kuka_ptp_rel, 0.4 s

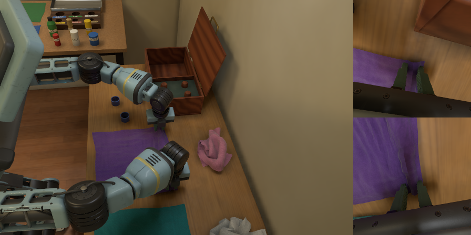R joints 129 13 -113 54 -72 76 -54, 666 -145 13, 0 0 -100, 100 1 0, 21. L joints 122 11 -97 51 88 -89 -49, 665 140 14, 0 13 -99, 100 0 0, 20. Torso joints 309. Base. Camera 522 -625 959, 18 64 -74, 98 -20 7

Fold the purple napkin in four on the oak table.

R: PTP_REL {A1 0.11, A2 -0.04, A3 -0.14, A4 0.35, A5 -0.31, A6 -0.25, A7 0.46}
R: GRIP(15.1)
L: PTP_REL {A1 -0.01, A2 -0.53, A3 -0.14, A4 -0.86, A5 -0.01, A6 -0.50, A7 -0.33}
L: GRIP(14.3)
